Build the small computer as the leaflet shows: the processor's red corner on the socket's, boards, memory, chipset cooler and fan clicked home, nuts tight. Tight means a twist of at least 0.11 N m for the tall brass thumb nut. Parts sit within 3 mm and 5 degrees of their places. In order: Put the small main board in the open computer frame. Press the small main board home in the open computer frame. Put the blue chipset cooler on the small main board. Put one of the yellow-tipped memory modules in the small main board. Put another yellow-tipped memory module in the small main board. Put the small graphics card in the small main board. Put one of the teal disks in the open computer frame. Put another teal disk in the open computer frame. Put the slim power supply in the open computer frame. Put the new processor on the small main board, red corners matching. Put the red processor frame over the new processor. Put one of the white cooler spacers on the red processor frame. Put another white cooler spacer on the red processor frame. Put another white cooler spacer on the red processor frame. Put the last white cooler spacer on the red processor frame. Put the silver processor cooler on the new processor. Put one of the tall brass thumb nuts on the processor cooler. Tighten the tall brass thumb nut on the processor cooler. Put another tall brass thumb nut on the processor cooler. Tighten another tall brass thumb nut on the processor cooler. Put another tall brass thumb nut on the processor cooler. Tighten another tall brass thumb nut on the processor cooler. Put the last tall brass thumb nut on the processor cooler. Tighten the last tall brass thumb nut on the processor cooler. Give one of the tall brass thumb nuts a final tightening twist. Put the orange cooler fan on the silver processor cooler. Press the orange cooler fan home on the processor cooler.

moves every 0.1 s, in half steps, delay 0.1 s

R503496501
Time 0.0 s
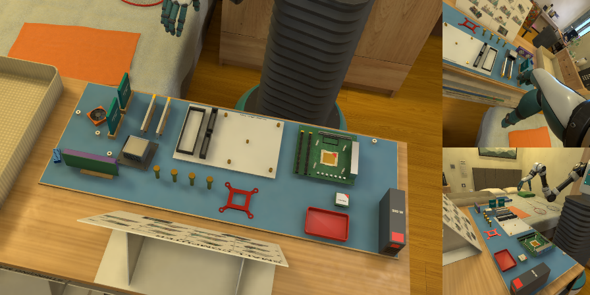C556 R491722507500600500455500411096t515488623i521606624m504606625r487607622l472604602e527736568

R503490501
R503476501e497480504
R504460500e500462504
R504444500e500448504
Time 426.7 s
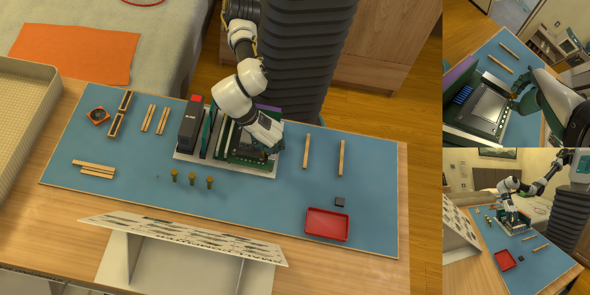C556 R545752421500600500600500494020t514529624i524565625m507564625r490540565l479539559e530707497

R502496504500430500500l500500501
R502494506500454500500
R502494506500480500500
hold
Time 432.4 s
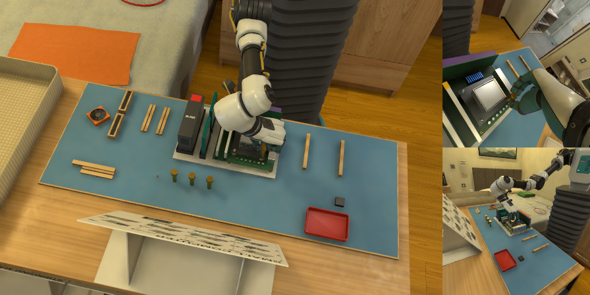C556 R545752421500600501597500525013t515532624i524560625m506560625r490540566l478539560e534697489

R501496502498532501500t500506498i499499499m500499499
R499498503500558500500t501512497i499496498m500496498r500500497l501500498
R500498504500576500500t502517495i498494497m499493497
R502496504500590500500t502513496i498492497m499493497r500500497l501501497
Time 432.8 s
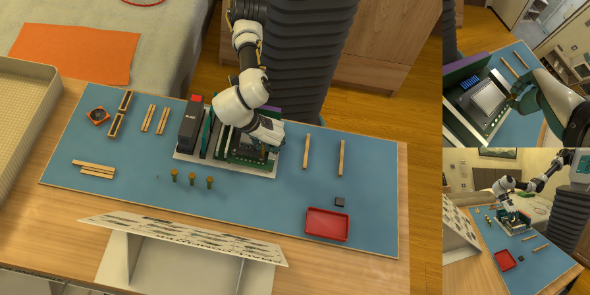C556 R545752421500600500600500497011t514534623i524560625m507560625r490540564l479539558e529708498

R503496503500604500500r500500497l501500497
R503496503500610500500i499491497m500493497l501500498
R503496503500612500500r500500497l500500498
R503496501500612500500i499492497r500500497l500500498
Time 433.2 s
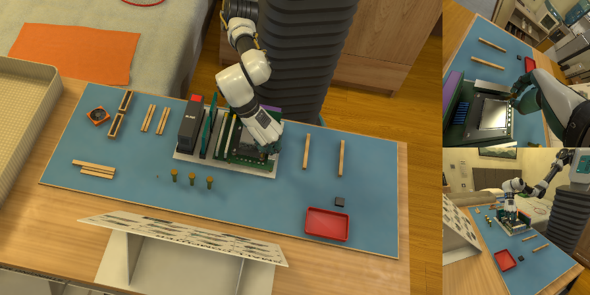C556 R545752421500600501572501431010t514535623i524559625m506559625r490540561l479539555e531722515

R503496501498612501500
R503496503498614501500r500501497l500501498
R503496501501614502500
R503496501501614502500
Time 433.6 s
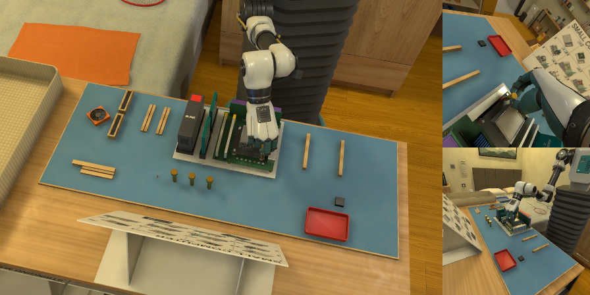C556 R545752422501600500500500400010t514534623i524559625m506559625r490541558l479540553e548726522

R503496501501606502500r499501499l500501499
R503494501501570502500
hold
Rt502511497i498494498m500495498r500502499l500501499
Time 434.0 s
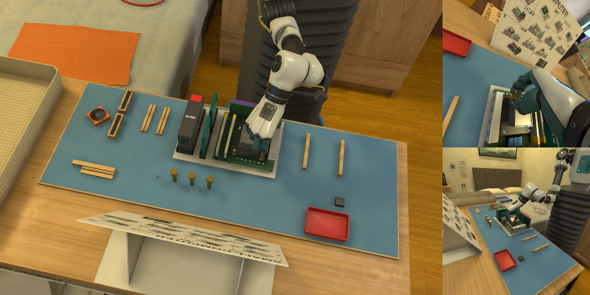C556 R545752421501600500444500417010t514534624i524559625m506559624r490542557l478541552e558723520

Rt502508498i499495499m500496499
Rt502510497m500495498
R503496501501492502500t501506499i499497499m500498499r500499500
R503496501501478502500t500501500i500500499m500500499l500499501
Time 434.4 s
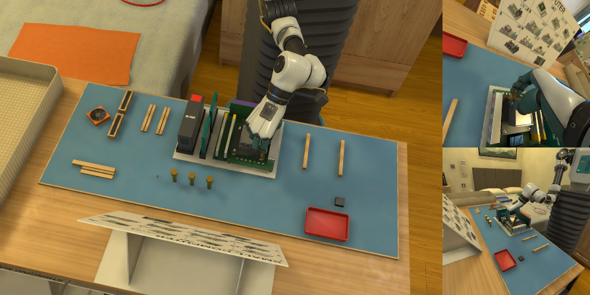C556 R545751421501600500444500417010t515533624i524559625m506558625r490543556l478542551e558723519

R502496504500450500500t500498500i500502500m500502500
R502498504499420498500t500497500i500503500m500504500
R501498502500398500500m500503500
R501498502500392500500t500499500
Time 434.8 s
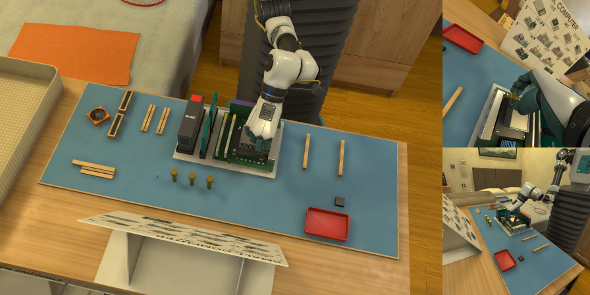C556 R545752421500600500482500402016t515531624i524561625m506561625r490542556l478541552e548726521

R502496504499390498500i500502500m500502500r500500503l501500501
R502496504499390498500t500499500i500502500r500499504l502497503
R503496501499390498500r500498507l501498505
R503496501501390497500m500501500l500499503
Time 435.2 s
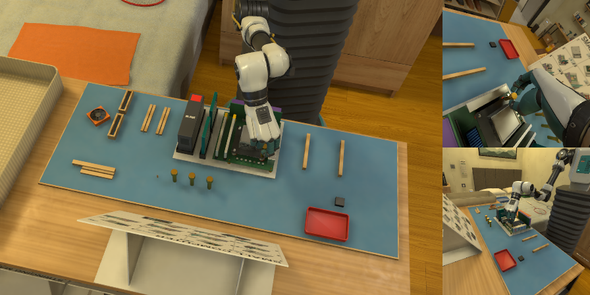C556 R545752421499600500556500417019t515530624i524564625m506564625r490541559l479539554e532722515

R501496502501390497500i500501500r500500504l500499503
R501496502500390500500r500500502l500500502
R501496502499400498500r500500502
R503494503501416497500r500500502l501500502
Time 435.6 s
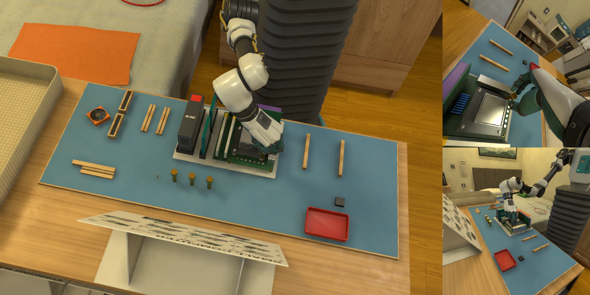C556 R545752421499600500598501480020t515529624i524565625m506564625r490540564l478539558e530709499

R502494504502428499500l501500502
R502494504500442500500
R504494505500466500500
hold
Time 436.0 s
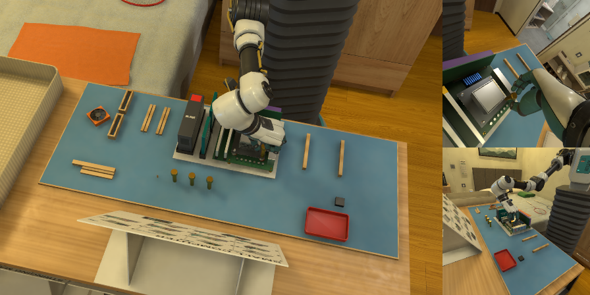C556 R545752421501600500596499526021t515529624i524565625m506564625r490540566l479539560e534696488

hold
hold
hold
hold
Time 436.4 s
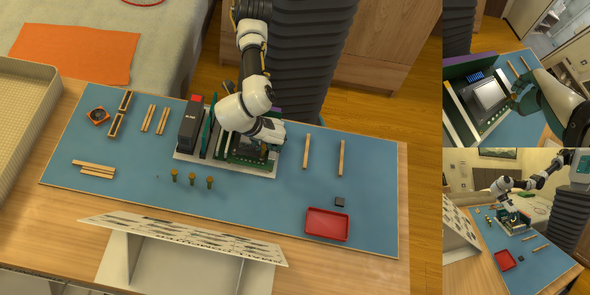C556 R545751421500600500596500528021t515529624i524565625m506564625r490540566l479539560e534696488

Rt500504500i500496500m500496500
R501496502500504500500
Rt500504500i500496500
R502496504500506500500t500504500i500496500m500496500
Rt500499500i500496500
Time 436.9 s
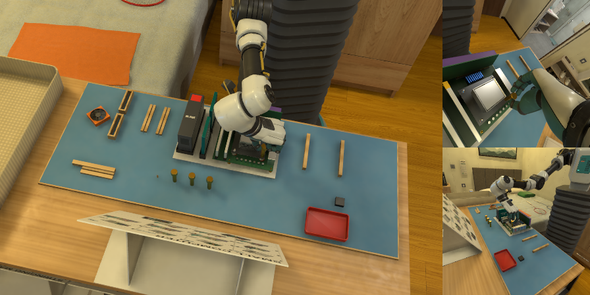C556 R545751421500600500597500526014t515532624i524561625m506561625r490540566l479539560e534697489

R502498504500510500500t501500500i500499500m500501500
R502498504500532500500t501507498i499499499m500499499r500500499l500501499
R500498504500558500500t502514496i499496498m500496498r500500497l500500498
R502496504498574501500t502515495i499494498m499494498l501500497
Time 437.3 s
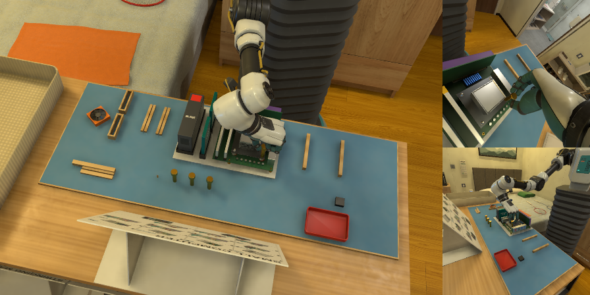C556 R545752421500600501599500510012t514533624i524560625m506560625r490540566l479539559e531705495

R503496503500590500500t502515495i499493498m499493497r500500497l501500497
R503496503500604500500r500500497
R503496503500612500500t502512496m500495498r500500497l500500498
R505496502500614500500t502513496r500500497l500500498
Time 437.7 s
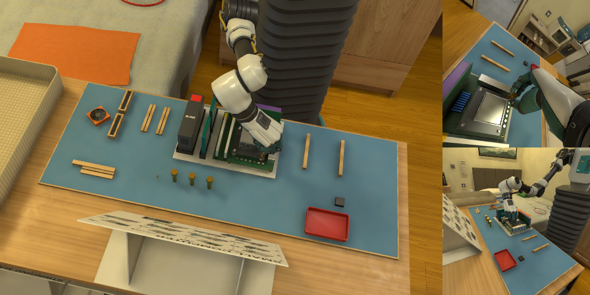C556 R545752421500600501585500447009t514535624i524560625m506559624r490540562l479539556e529719511

R505496502500614500500r500500497l500500498
R504496500498614501500l500501498
R503496501499614503500r500501497l500501498
R503496501501614502500
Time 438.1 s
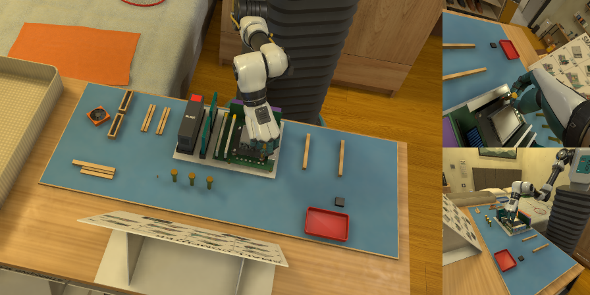C556 R545752422501600500520500402010t514535624i524559625m506559625r490540559l479540553e544726521

R503496501501614502500
R502496499501604502500i498493497r500501499l500501499
R502496499502568504500
R502496499502528504500
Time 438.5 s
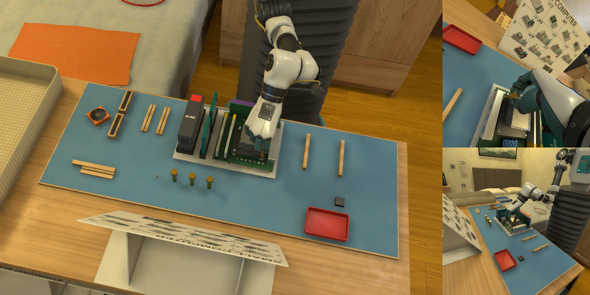C556 R545752422502600500448500414010t514534624i524559625m506559625r490541557l478541552e557724520

Rt503514495r499501499l500501499
hold
hold
R503494501501484502500t501507498i499497499m500498499
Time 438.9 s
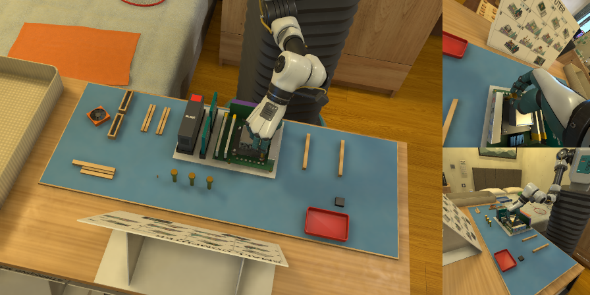C556 R545752422501600500443500418010t514534624i524559625m506558624r490542556l478542551e558723520

R503496501501464502500t499500500i500499500m500501500r501500500l500499500
R500496500500434500500t500498500i500502500m500502500
R501496502500408500500t500496500i500504500m500504500
R501496502500394500500
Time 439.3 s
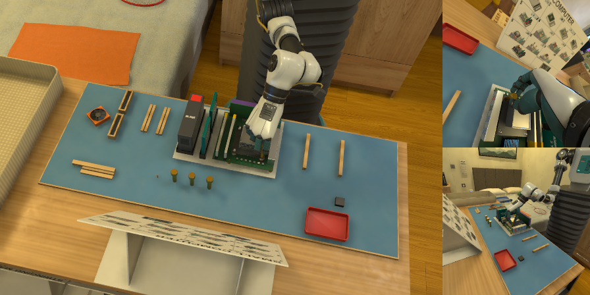C556 R545752421500600500481500402015t514531624i524562625m506561624r491542556l478541551e551726522

R501498502500390500500i500501500
R501498502500390500500t500499500i500501500m500502500r500498503l500500503
R502496504502388499500t500499500r499498506l501499503
R503496501501388497500l501498506
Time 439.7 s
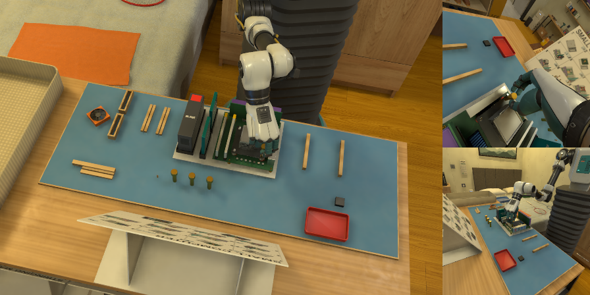C556 R545752421499600500547500412019t515530624i524564625m506563624r491541558l478541552e534723516

R503496501501390497500m500501501l501499504
R501496502501390497500r500500502
R501496502502392499500r500500502l500500502
R501494502499404498500r500500502l500499502
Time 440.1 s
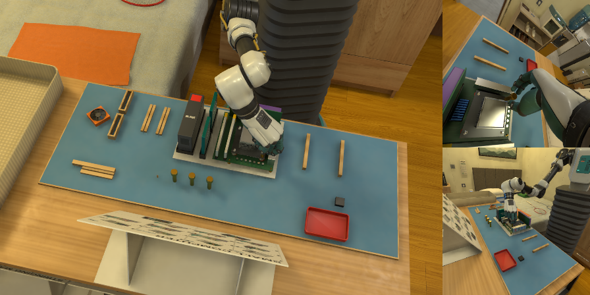C556 R545752421499600500595501470020t514529624i524564625m506565625r490540562l479540557e529711501

R503494503499420498500r500500502l500500502
R502496504500432500500r500500502
R502494506501454502500r500500502l501500501
hold
